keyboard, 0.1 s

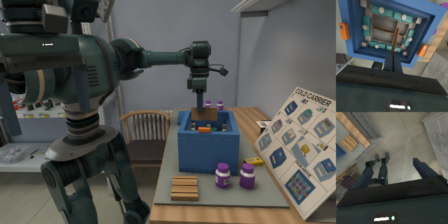R -191 96 316, 0 100 0, -49 0 -87, 110. L 108 227 726, -1 100 -1, -19 -1 -98, 2. Base. Camera 445, -2 31 95, 100 5 0

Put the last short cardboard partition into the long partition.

L> d6 f16 w10 x2
